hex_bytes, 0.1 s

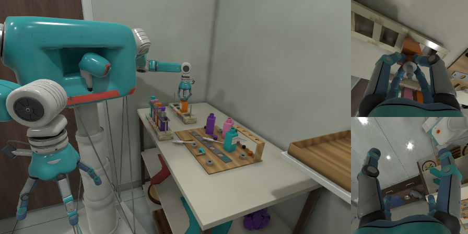R -228 328 308, 0 100 0, 75 0 66, 126, tips 0 -73 123, 72 0 123, 0 72 123, -72 0 123. L 78 407 1270, 0 100 0, 100 0 2, 19, tips 0 16 123, 17 0 123, 0 -17 123, -16 0 123. Base. Camera 542, 2 40 92, 100 -4 0

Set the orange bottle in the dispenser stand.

8008008008008008000008008008008008008008008008008008008007FD7F682A800800800F68800800800800800800800800800800800800800800800
